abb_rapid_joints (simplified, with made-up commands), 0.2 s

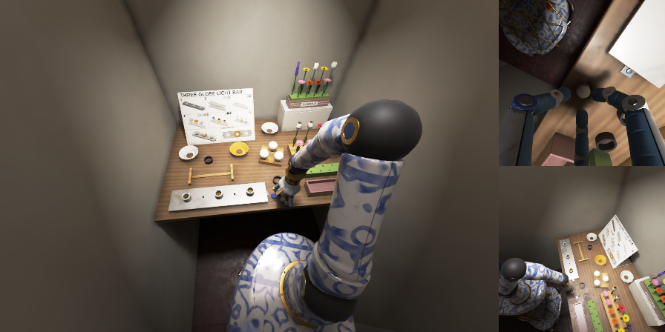R joints 0 27 12 130 -9 23 1, 405 68 50, 2 3 -100, 95 31 3, 32, tips 0 -26 146, 20 12 146, -20 12 146. Torso joints 555. Base. Camera 14 164 754, 61 11 -79, 17 -98 0
MoveAbsJ [0.3,26.8,11.5,129.8,-9.2,22.8,0.6], v10, fine, tool0;
g_MoveTo 32.3;
Set_thumb [0.0,-26.3,146.1];
Set_index [20.2,11.6,145.6];
Set_middle [-19.8,11.7,145.6];
Set_torso [555.0];
Set_base [0.0,0.0,0.0];

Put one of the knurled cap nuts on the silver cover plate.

MoveAbsJ [-1.0,27.7,10.6,129.1,-9.8,23.1,1.6], v30, fine, tool0;
g_MoveTo 36.5;
Set_thumb [0.0,-26.4,147.0];
Set_index [22.9,13.0,146.3];
Set_middle [-22.2,13.2,146.3];
Set_base [0.0,-0.2,0.0];
